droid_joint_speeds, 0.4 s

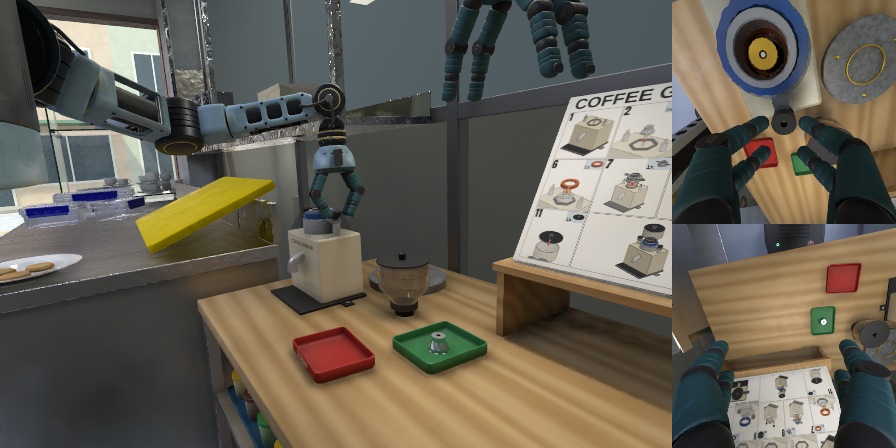R joints 98 12 -74 57 -93 109 136, 564 -78 389, 0 0 -100, 0 100 0, 112, tips 19 -66 131, 19 66 131, -19 66 131, -19 -66 131. L joints 63 52 -56 78 -104 97 13, 538 349 208, -1 -8 -100, 99 -12 0, 30, tips 19 23 131, 19 -23 131, -19 -23 131, -19 23 131. Torso joints 738. Base. Camera 256 -387 324, 35 92 -18, 93 -36 -6

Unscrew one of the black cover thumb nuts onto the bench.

[0.00, 0.00, 0.00, 0.00, 0.00, 0.00, 0.00, 0.00, 0.000, 0.000, 0.000, 0.000, 0.000, 0.000, 0.000, 0.000, 0.000, 0.000, 0.000, 0.000, -0.03, 0.02, 0.04, 0.02, -0.01, -0.04, 0.41, 0.94, 0.000, -0.010, -0.005, 0.000, 0.018, -0.007, 0.000, 0.018, -0.008, 0.000, -0.018, -0.008, 0.000, 0.000, 0.000, 0.000]
